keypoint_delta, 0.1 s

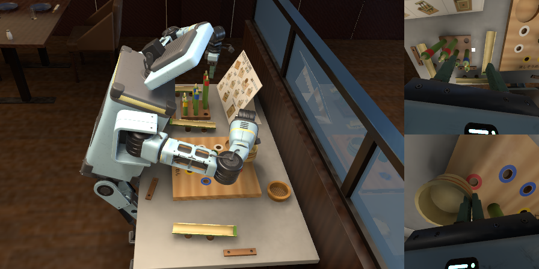R 233 1067 1150, 0 100 -1, -64 -1 -77, 5. L 100 878 1558, 0 100 -1, -17 -1 -98, 64. Base. Camera 1193, 3 64 77, 100 -5 0

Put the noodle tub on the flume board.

R487503551500499498506499505 L500500500 B500500500
